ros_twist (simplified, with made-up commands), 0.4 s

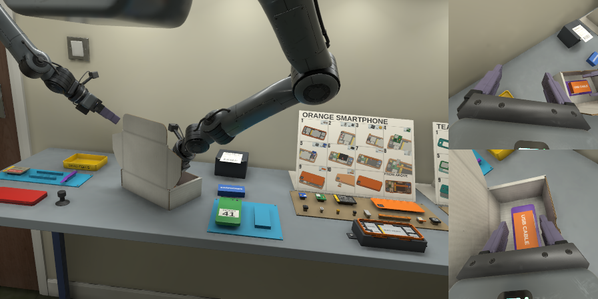R 324 112 68, 13 70 -71, 98 -18 0, 66. L 391 400 195, 70 -32 -64, -41 -91 1, 84. Base. Camera -421 -462 458, 86 41 -31, 45 -89 7

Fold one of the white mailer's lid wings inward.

right_twist: {linear: {x: 0.017, y: -0.098, z: 0.122}, angular: {x: 0.04, y: 0.00, z: 0.00}}
right_gripper: {position: 0.066}
left_twist: {linear: {x: -0.072, y: -0.098, z: 0.029}, angular: {x: -0.04, y: -0.02, z: -0.86}}
left_gripper: {position: 0.040}
cmd_vel: {linear: {x: 0.000, y: 0.000}, angular: {z: 0.000}}
